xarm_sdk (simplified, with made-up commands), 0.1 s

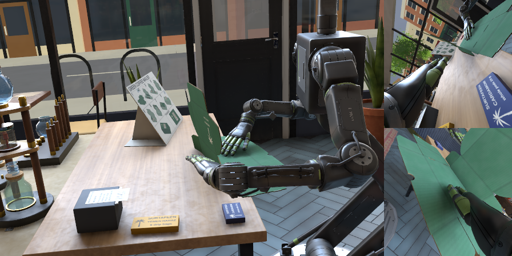R 318 -111 749, 11 16 -98, 47 86 19, 30, tips 56 104 74, 27 144 97, 4 154 101, -18 145 97, -40 124 84. L 424 380 844, 48 -36 -80, -13 87 -47, 30, tips 55 -104 75, 27 -144 97, 4 -154 102, -17 -145 97, -40 -123 85. Base. Camera 302 1349 1329, 14 -95 -29, -99 -12 -7
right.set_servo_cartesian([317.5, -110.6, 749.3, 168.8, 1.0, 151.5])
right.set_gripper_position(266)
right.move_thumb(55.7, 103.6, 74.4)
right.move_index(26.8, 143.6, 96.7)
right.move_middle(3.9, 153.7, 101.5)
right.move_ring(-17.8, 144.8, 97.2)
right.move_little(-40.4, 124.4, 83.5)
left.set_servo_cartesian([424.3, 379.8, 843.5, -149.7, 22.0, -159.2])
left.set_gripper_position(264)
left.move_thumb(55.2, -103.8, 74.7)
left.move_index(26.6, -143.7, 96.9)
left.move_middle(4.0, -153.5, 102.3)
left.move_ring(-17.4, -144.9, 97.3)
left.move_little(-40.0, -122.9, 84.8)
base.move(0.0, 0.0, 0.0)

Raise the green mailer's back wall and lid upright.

right.set_servo_cartesian([317.4, -113.9, 742.1, 171.7, 0.3, 150.8])
right.set_gripper_position(135)
right.move_thumb(55.3, 103.7, 74.4)
right.move_index(26.9, 143.0, 97.2)
right.move_middle(-2.2, 138.8, 115.3)
right.move_ring(-18.0, 145.2, 97.1)
right.move_little(-39.7, 124.7, 83.8)
left.set_servo_cartesian([385.4, 366.7, 837.4, -157.6, 13.2, -159.5])
left.move_thumb(55.2, -104.1, 74.7)
left.move_index(26.6, -143.7, 97.0)
left.move_middle(4.1, -152.8, 102.8)
left.move_ring(-17.3, -145.2, 97.1)
left.move_little(-39.5, -122.3, 84.7)
base.move(-0.1, 0.0, 0.0)
